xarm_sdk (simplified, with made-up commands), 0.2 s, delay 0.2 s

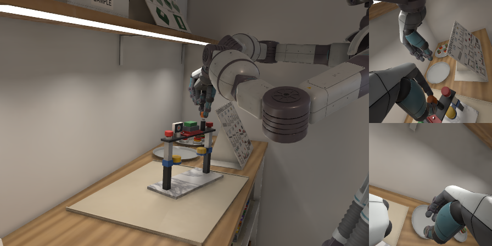R 689 -23 1142, 0 0 -100, 94 -33 0, 21, tips 21 37 153, 34 79 154, 9 79 155. L 635 122 1106, 2 1 -100, -63 78 0, 8, tips 22 -37 153, 24 -76 155, 9 -56 79. Base. Camera 304 1468 1327, 28 -94 -19, -95 -30 5
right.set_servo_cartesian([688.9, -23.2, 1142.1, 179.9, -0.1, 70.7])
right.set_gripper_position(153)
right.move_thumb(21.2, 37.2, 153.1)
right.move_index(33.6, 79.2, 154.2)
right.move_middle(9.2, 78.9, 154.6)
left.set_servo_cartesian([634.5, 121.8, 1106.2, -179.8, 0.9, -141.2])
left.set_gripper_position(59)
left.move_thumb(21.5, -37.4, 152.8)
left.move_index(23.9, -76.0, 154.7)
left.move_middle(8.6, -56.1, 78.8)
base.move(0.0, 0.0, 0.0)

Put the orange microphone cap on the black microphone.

right.set_servo_cartesian([689.3, -23.9, 1141.6, 180.0, -0.1, 70.7])
right.set_gripper_position(155)
right.move_index(33.6, 79.9, 154.3)
left.set_servo_cartesian([635.2, 121.7, 1099.6, -179.1, 1.8, -141.2])
left.set_gripper_position(0)
left.move_thumb(22.3, -46.5, 150.5)
left.move_index(25.4, -68.0, 152.6)
left.move_middle(8.6, -56.1, 78.6)
base.move(-0.1, -0.1, 0.0)
